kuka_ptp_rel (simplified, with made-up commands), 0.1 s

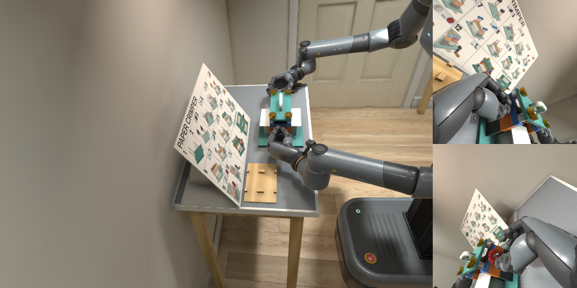R joints -5 31 3 85 120 -56 2, 512 -247 888, 7 100 0, 98 -7 -17, 36, tips 17 20 123, 26 73 125, 6 73 124, -13 40 67. L joints 3 17 -23 92 99 -33 13, 525 -20 887, -6 -100 0, -98 5 18, 0, tips 16 -41 123, 24 -52 125, 6 -51 125, -13 -41 61. Torso joints 728. Base. Camera 566 772 1609, 17 -70 -69, -99 -10 -14

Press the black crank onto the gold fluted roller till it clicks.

R: PTP_REL {A1 -1.87, A2 1.21, A3 -0.58, A4 3.13, A5 -2.51, A6 4.36, A7 1.76}
R: GRIP(36.4)
